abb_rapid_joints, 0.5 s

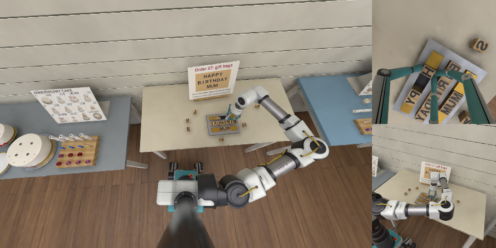R joints 109 68 -105 103 -86 85 28, 507 -321 32, 3 1 -100, -99 -10 -3, 21, tips 0 -36 200, 7 4 200, -6 4 200. Torso joints 282. Base. Camera 114 -9 921, 36 1 -93, 1 -100 -1
MoveAbsJ [109.5,67.7,-105.3,102.5,-86.1,84.9,28.3], vmax, fine, tool0;
g_MoveTo 21.2;
Set_thumb [0.0,-35.8,200.3];
Set_index [6.5,4.0,199.8];
Set_middle [-6.4,4.0,199.9];
Set_torso [282.5];
Set_base [0.0,0.0,0.0];

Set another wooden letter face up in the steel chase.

MoveAbsJ [109.4,68.3,-105.2,103.4,-86.7,84.2,28.6], vmax, fine, tool0;
g_MoveTo 6.5;
Set_thumb [0.0,-33.0,199.0];
Set_index [4.9,1.0,198.9];
Set_middle [-4.6,0.9,198.9];
Set_base [-0.1,0.0,0.0];
